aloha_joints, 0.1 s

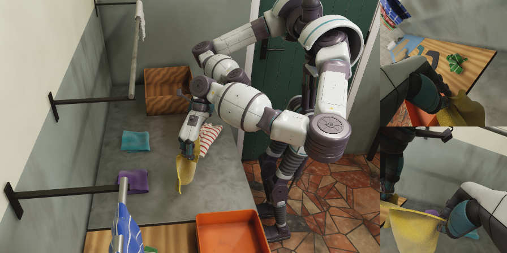R joints 71 9 -86 117 8 -101 103, 540 243 1086, 34 26 -90, 94 -13 32, 0, tips 23 47 154, 30 66 155, 6 60 155. L joints 73 68 -69 118 46 -106 108, 588 434 1092, 0 0 -100, -41 -91 0, 0, tips 21 -44 154, 34 -62 155, 6 -64 154. Torso joints 566. Base. Camera 666 1351 1913, -7 -79 -60, -100 10 -1
[1.267, 1.191, -1.204, 2.064, 0.810, -1.850, 1.885, 0.00, 0.021, -0.044, 0.154, 0.034, -0.062, 0.155, 0.006, -0.064, 0.154, 1.245, 0.157, -1.496, 2.048, 0.134, -1.761, 1.804, 0.00, 0.023, 0.047, 0.154, 0.030, 0.066, 0.155, 0.006, 0.060, 0.155, 0.566, 0.000, 0.000, 0.000]

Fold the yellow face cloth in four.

[1.266, 1.165, -1.199, 2.038, 0.825, -1.913, 1.963, 0.00, 0.024, -0.071, 0.144, 0.029, -0.045, 0.147, 0.007, -0.056, 0.150, 1.236, 0.127, -1.520, 2.048, 0.085, -1.817, 1.840, 0.00, 0.024, 0.071, 0.145, 0.029, 0.050, 0.149, 0.006, 0.053, 0.151, 0.566, 0.000, 0.000, 0.000]
